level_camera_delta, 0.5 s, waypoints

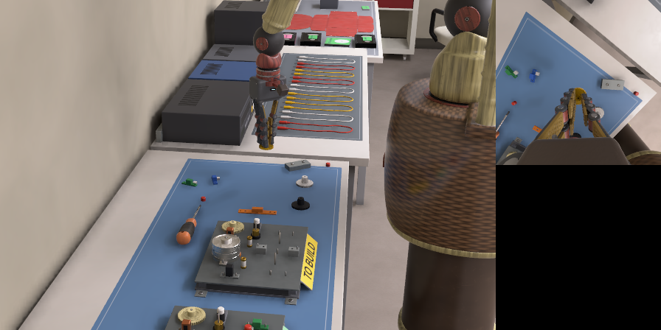R 53 731 1834, -1 100 1, 87 0 50, 12. Base. Camera 847, 0 41 91, 100 0 0

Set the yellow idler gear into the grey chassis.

R505499293499454499495 B500500500
